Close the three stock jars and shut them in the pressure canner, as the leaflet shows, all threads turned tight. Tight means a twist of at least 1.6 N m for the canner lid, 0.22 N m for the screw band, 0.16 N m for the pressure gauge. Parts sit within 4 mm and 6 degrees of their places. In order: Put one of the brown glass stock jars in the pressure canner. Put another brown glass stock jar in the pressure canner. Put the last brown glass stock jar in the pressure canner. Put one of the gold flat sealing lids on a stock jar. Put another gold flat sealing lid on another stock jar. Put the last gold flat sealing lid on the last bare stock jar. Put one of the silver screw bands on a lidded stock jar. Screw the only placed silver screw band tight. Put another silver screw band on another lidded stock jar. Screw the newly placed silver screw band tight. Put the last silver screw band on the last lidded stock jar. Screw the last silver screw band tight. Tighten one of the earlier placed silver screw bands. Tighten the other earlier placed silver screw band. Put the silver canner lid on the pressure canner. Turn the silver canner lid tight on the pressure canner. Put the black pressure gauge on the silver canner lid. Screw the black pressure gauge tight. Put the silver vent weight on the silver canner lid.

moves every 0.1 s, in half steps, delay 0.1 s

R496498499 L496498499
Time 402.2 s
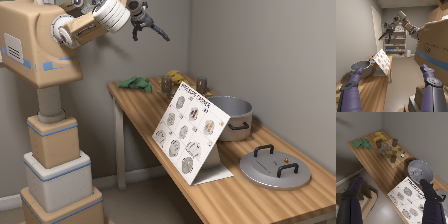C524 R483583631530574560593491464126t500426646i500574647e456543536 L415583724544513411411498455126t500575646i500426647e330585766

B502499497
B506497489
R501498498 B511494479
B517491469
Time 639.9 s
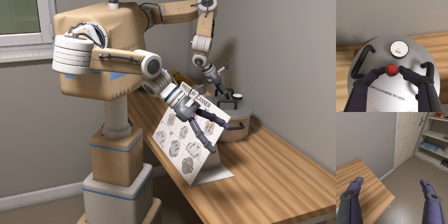C524 R537617473575557468460502408126t500425646i500574647e442556462 L570653647555582516528500404024t500521646i500480646e544557669

L498508503
L498508503
L498506503
L498496503
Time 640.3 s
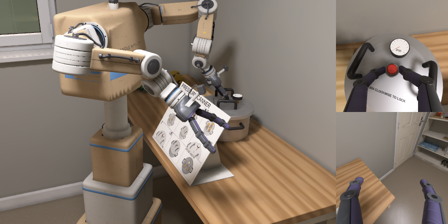C524 R537617473576557468460502408126t500425646i500574647e442556462 L570655647555582516527500404024t500521646i500480646e544558669

hold
hold
hold
hold
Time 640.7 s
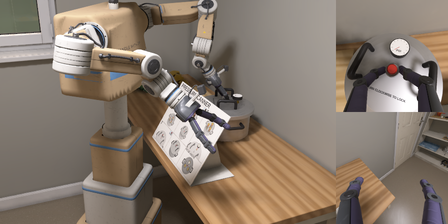C524 R537617473575557468460502408126t500425646i500574647e442556462 L570655647555582516527500404025t500522646i500480646e544558669

hold
Lt500492497i500510497
Lt500498499i500502499
Lt500502500i500499500
Lt500503500i500496500
Lt500506500i500493500
Lt500510500i500490500
Lt500507500
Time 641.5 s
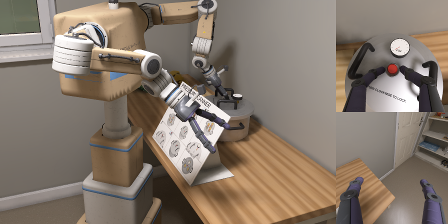C524 R537617473575557468460502408126t500425646i500574647e442556462 L570655647555582516527500404038t500528646i500474646e544558669

Li500495500
hold
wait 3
L497492501
L496478502
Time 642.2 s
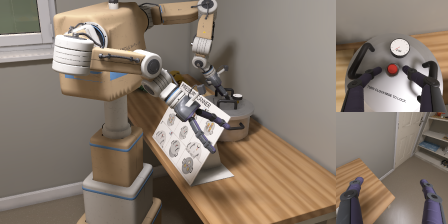C524 R537617473575557468460502408126t500425646i500574647e442556462 L570655647555582516527500404046t500532646i500469646e544558669

L498458503
L499438509
L499420516499502497500e483436527
L498408529502506494500e472418532
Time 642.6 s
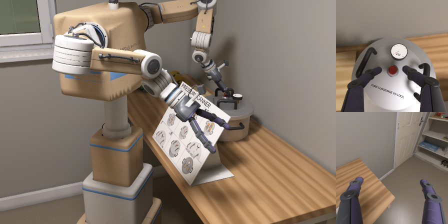C524 R537617473575557468460502408126t500425646i500574647e442556462 L570644648555582515527500404046t500532646i500469646e542548673

L496410550503510488500e466426552
L497422572504514483500
L497440589505516482500
L498460599505514482500
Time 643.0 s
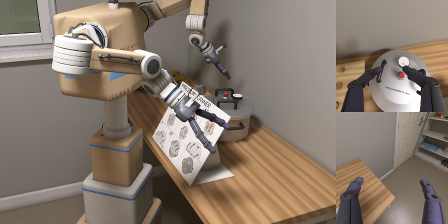C524 R537617472576557468460502408126t500425646i500574647e442556462 L570626660565576511518499402046t500532646i500469646e533537692

L500476595504512483500e427524639
L499486583502508489500e414542633
L496494564502504494500e418566611
L496498543e445566570
